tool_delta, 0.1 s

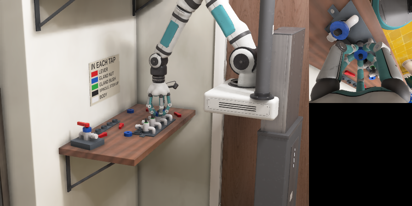R 19 605 2139, 0 100 1, -38 1 -93, 30, tips 0 -23 146, 22 -7 146, 14 18 146, -14 19 146, -21 -7 146. Base. Camera 666, 0 25 97, 100 0 0

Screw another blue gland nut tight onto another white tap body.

R500500501500500553485t500513494i482506490m489487491r512485491l517504492 B500500500
